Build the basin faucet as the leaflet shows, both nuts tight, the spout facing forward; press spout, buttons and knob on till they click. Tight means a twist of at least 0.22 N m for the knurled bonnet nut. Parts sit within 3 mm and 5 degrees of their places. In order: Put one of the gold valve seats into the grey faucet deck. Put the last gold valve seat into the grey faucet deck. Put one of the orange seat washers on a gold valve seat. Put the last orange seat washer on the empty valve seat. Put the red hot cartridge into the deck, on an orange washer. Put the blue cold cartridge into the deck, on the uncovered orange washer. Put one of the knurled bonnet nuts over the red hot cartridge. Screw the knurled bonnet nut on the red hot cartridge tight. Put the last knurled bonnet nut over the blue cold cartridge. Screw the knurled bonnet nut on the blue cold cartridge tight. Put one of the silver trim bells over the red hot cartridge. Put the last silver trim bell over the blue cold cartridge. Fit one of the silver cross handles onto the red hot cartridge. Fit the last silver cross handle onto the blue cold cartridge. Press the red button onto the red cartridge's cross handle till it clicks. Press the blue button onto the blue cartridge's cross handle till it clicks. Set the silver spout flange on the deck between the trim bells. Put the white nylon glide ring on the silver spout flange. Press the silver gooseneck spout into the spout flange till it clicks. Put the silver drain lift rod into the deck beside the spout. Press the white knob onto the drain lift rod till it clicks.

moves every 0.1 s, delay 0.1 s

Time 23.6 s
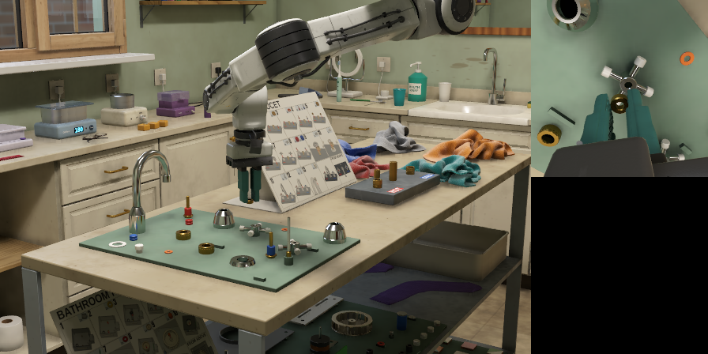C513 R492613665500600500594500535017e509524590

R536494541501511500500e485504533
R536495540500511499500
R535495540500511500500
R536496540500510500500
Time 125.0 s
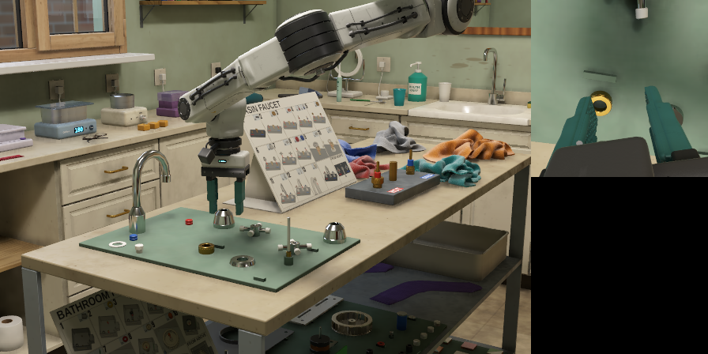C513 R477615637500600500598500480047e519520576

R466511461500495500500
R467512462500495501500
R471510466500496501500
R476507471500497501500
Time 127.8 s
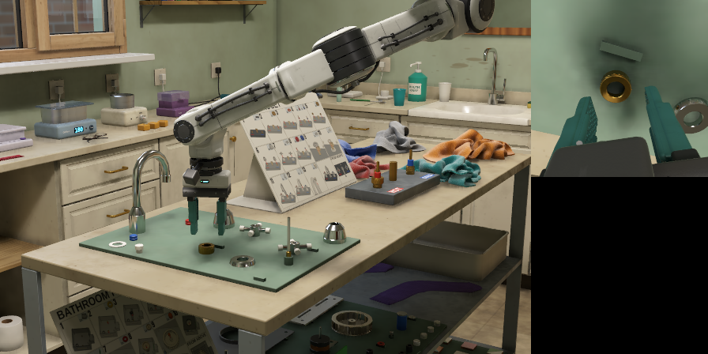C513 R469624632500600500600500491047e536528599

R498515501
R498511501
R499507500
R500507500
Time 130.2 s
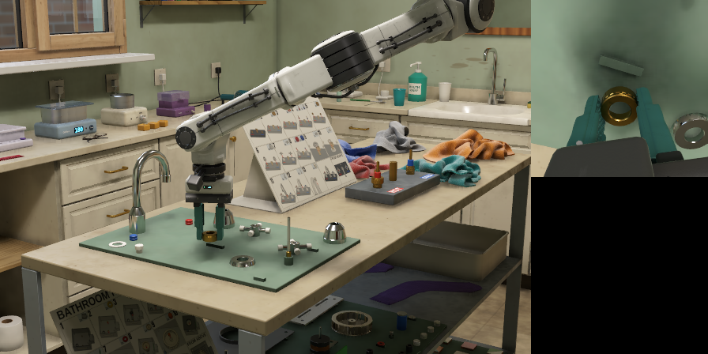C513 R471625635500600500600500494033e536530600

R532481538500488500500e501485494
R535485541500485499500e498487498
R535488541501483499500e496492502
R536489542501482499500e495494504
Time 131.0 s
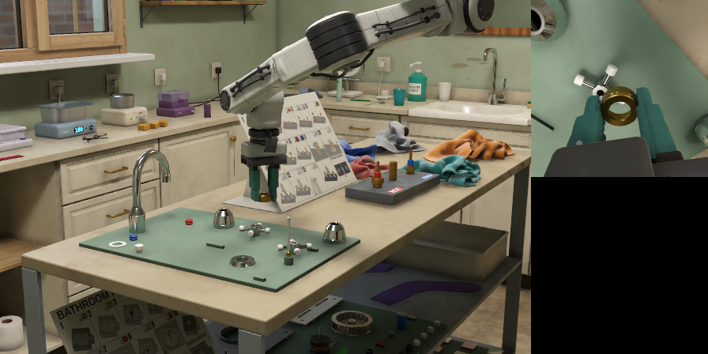C513 R500613670500600500592500540033e533521600

R536492542500481499500
R536492542500482499500
R536492542501482500500
R536493542501482500500e486513530
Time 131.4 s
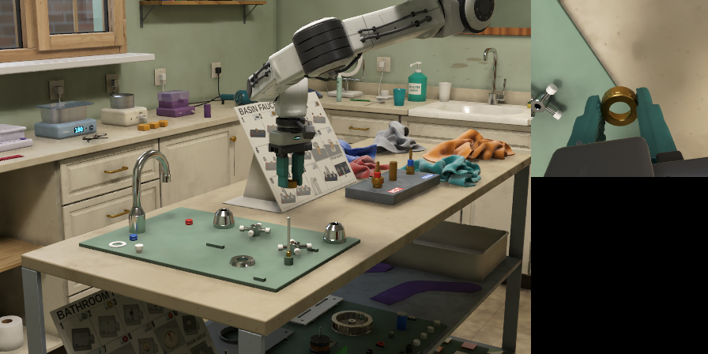C513 R516610688500600500577500563033e527524609

R535493542500482499500e485514536
R536493542500482499500e486516540
R536493542500481500500e488518542
R536493542500481500500e490518545
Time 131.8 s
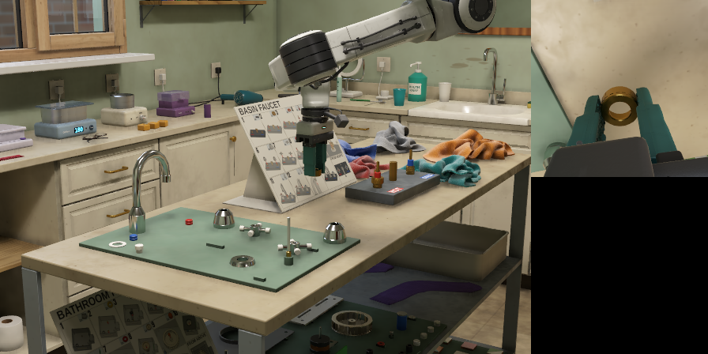C513 R531607706500600500557500582033e521530624

R536494542500482500500e493519548
R536494542500482500500e496519550
R536494542501482500500e499518552
R536494542501482500500e502516553
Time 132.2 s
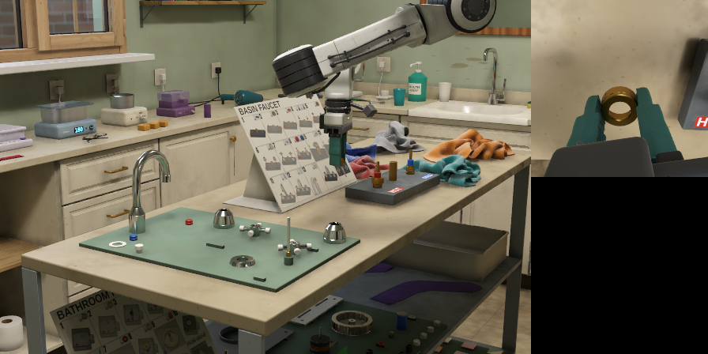C513 R547604724500600500533500594033e518539645

R536494542500481500500e506516555
R536494542500481499500e510514555
R536495542501482500500e513512554
R536495542501482500500e516510554
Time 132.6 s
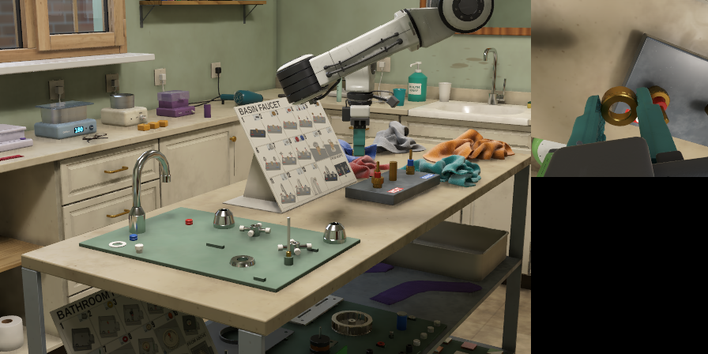C513 R563602743500600500505500600033e520545669

R536496542500482500500e520509553
R536496542500482500500e523507551
R536496542501482500500e525504549
R536497542501482500500e527502547
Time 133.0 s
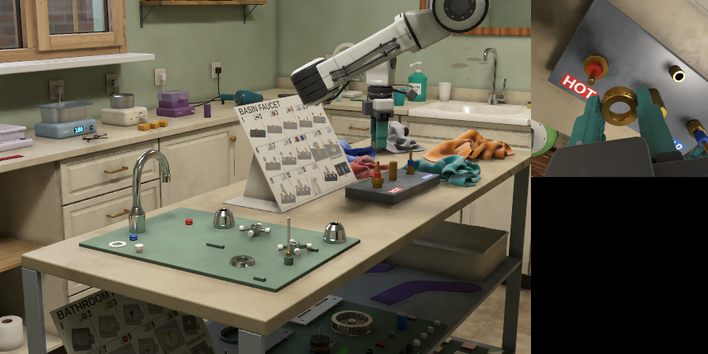C513 R578600761500600499478501598033e529549692

R536498542501482500500e530501545
R536500542501483500500e532499543
R534502541501484500500e533497540
R530505537501486500500e531498533
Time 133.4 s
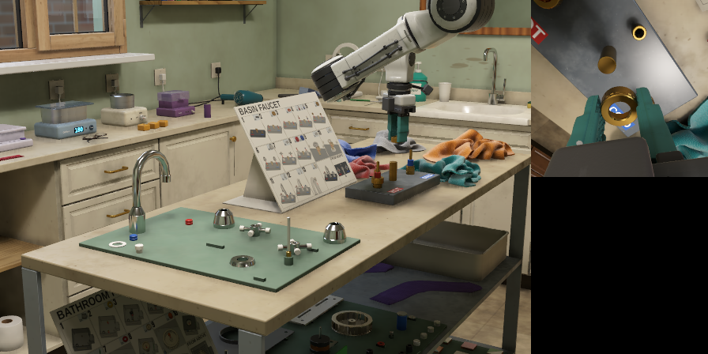C513 R594600779500600499453501588033e542549712

R525509530501489500500e528499526
R516512520501493500500
R508512511501496500500
R502508504
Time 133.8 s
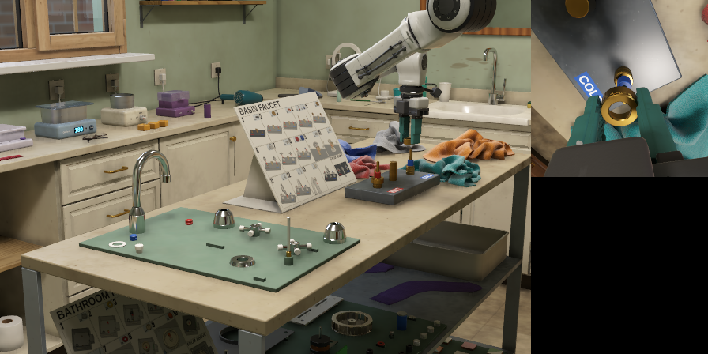C513 R604604790500600499441500581033e554549724

hold
hold
hold
R502502503
R504506506500499500500
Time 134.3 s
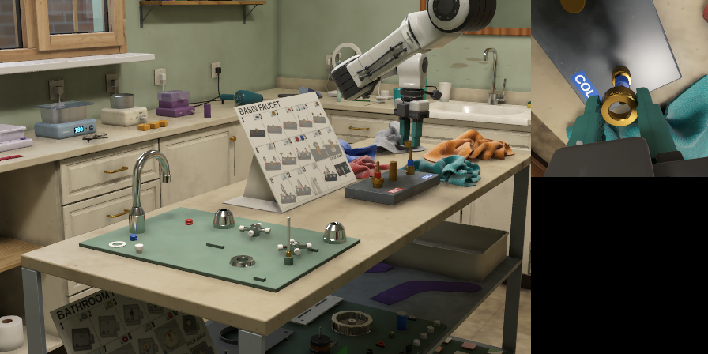C513 R604606791500600500440500580033e555550724

R503513504
R501518501
R500519500
R500517500
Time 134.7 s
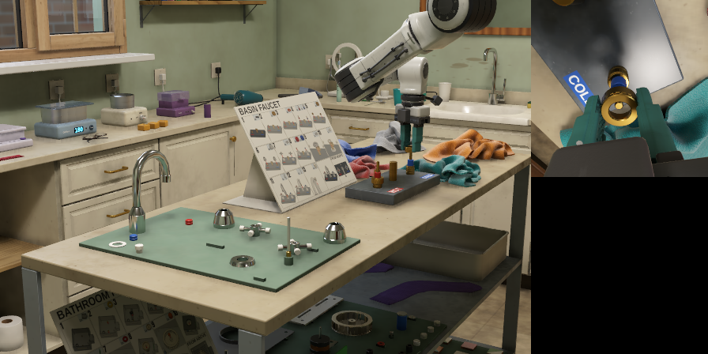C513 R605611793500600500440500580033e557552725

R500514500
R500510500
R500506500
R500504500e499499500
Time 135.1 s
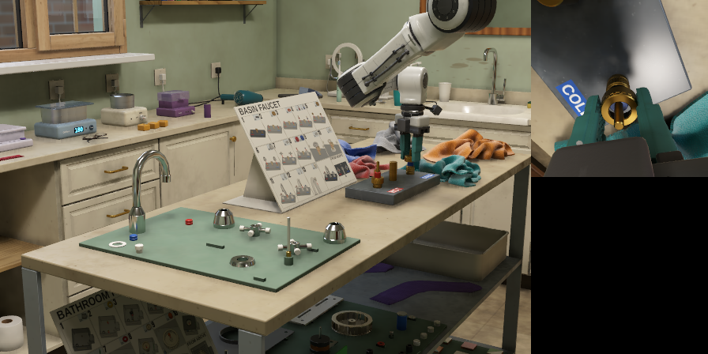C513 R605617793500600500440500580033e559554724

R500504500
R500503500
R501503499
R500504500
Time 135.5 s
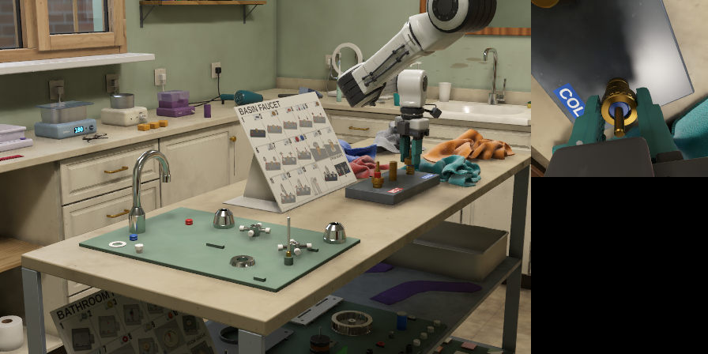C513 R605619793500600500440500580033e559554724

R500504500
R500503500
R500503500
R500503500
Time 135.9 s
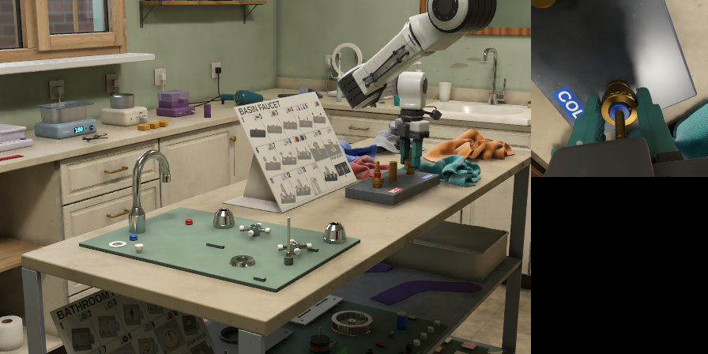C513 R605621793500600500440500580033e559555724

R500503500
R500504500
hold
hold
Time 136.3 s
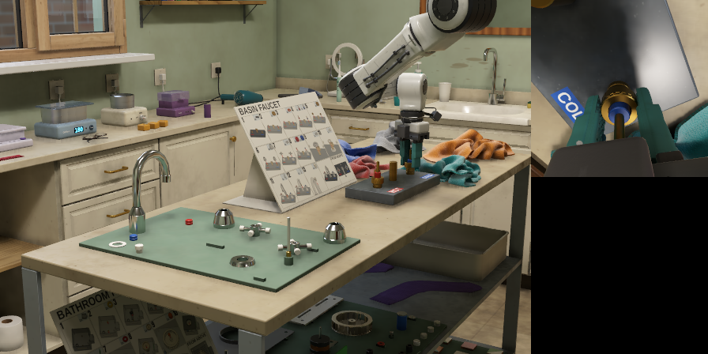C513 R605621793500600500440501580033e560555724

R499495500
R499488501
R499482501
R499476501
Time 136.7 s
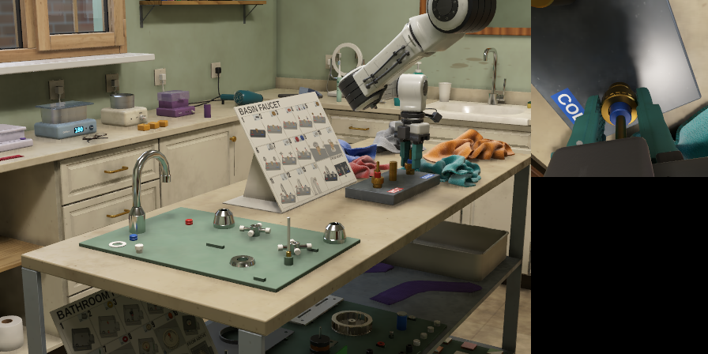C513 R605622792500600500440500580033e560556724

R500475501
R501476501
R501475502e494488504
R500483500e495490503
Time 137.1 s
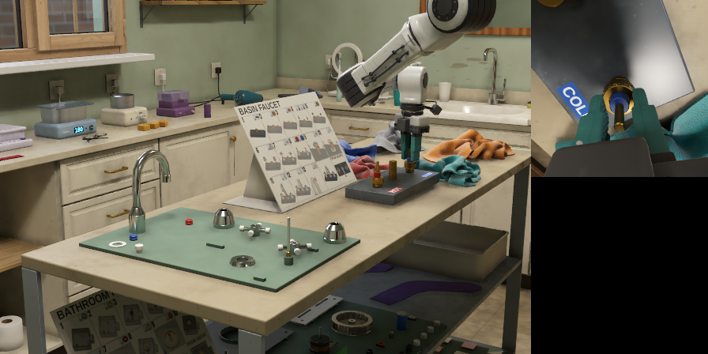C513 R605614793500600500439500580022e558553724

R500491499
R500495499
hold
R500500500
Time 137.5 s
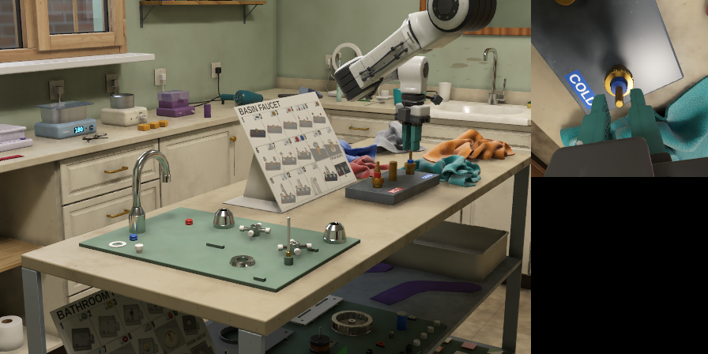C513 R605609793500600500440500580021e557551725

R500500500500500500525
hold
hold
hold
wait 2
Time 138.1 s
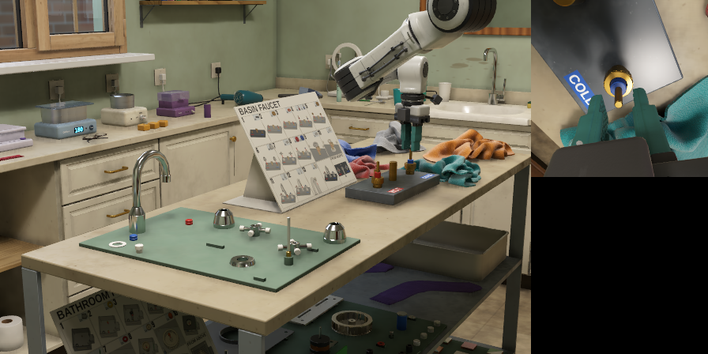C513 R605609793500600500440500580031e557551725

hold
hold
hold
R500506499
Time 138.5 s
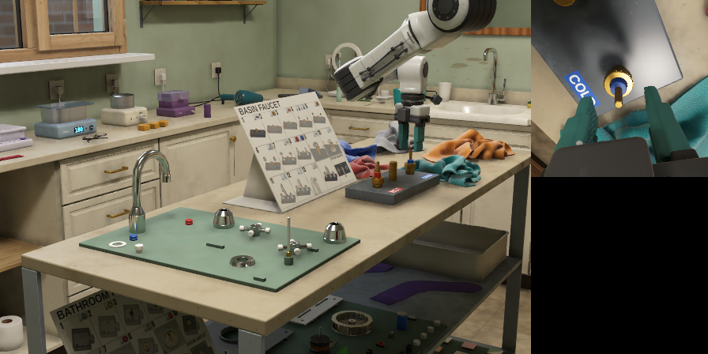C513 R605609793500600500440500580046e557551725

R501515499
R501519499
R500517500
R500515500
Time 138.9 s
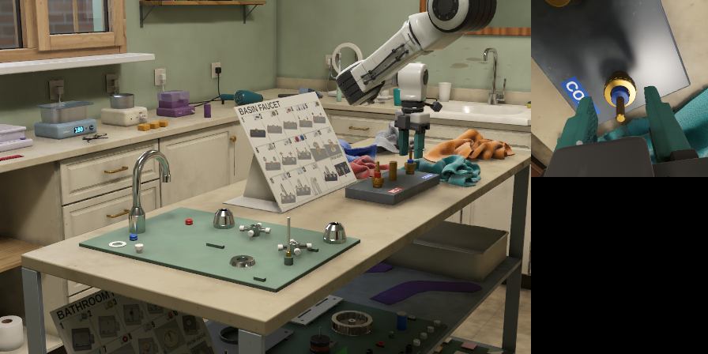C513 R605615792500600500440500580046e558553724

R500513500
R500510500
R500508500
R500506500
